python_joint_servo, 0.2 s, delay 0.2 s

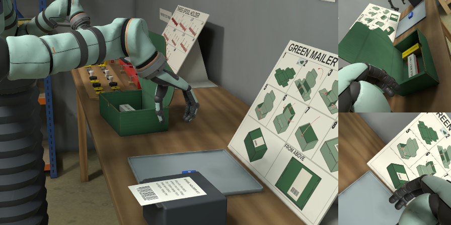R joints 20 65 -22 109 69 -73 53, 473 -352 124, 0 0 -100, 100 7 0, 40, tips 12 13 105, 18 66 106, 3 66 105. L joints 1 43 -8 141 81 -92 22, 319 191 148, 10 -5 -99, -65 76 -10, 40, tips 13 -13 104, 18 -65 105, 4 -66 106. Torso joints 349. Base. Camera 284 -1376 446, 16 94 -29, 99 -17 0
right.servo_j([0.353, 1.134, -0.387, 1.901, 1.199, -1.278, 0.921])
right.gripper.move(0.040)
right.move_thumb(0.012, 0.013, 0.105)
right.move_index(0.018, 0.066, 0.106)
right.move_middle(0.003, 0.066, 0.105)
left.servo_j([0.022, 0.756, -0.132, 2.466, 1.418, -1.611, 0.379])
left.gripper.move(0.040)
left.move_thumb(0.013, -0.013, 0.104)
left.move_index(0.018, -0.065, 0.105)
left.move_middle(0.004, -0.066, 0.106)
torso.move(0.349)
base.move(0.000, 0.000, 0.000)

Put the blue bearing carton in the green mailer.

right.servo_j([0.333, 1.095, -0.379, 1.599, 1.204, -1.056, 0.622])
left.servo_j([0.021, 0.757, -0.131, 2.468, 1.419, -1.612, 0.380])
left.move_thumb(0.013, -0.012, 0.104)
left.move_index(0.017, -0.065, 0.105)
left.move_middle(0.004, -0.066, 0.105)
